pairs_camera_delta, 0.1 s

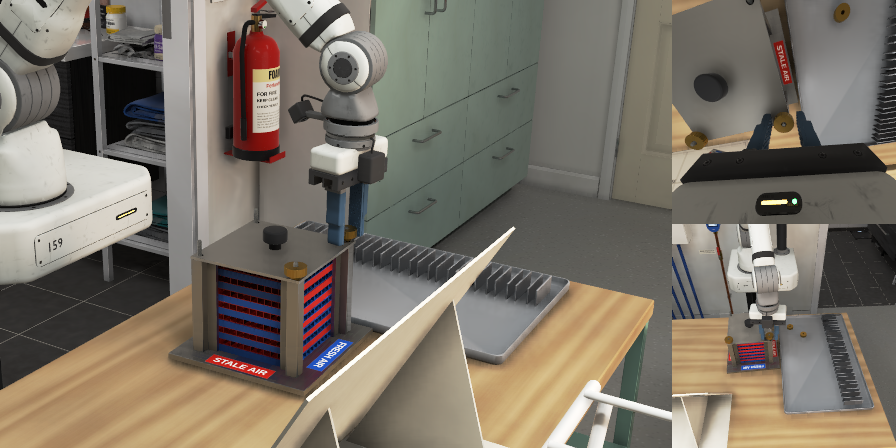R 13 9 1364, -4 93 35, 59 -26 76, 35. Base. Camera 643, 3 -94 -35

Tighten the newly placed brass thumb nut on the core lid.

position x=+0 y=+0 z=+0 rotation rx=+0.0 ry=+0.0 rz=+0.0 | base forward=+0 left=+0 turn_left=+0.0
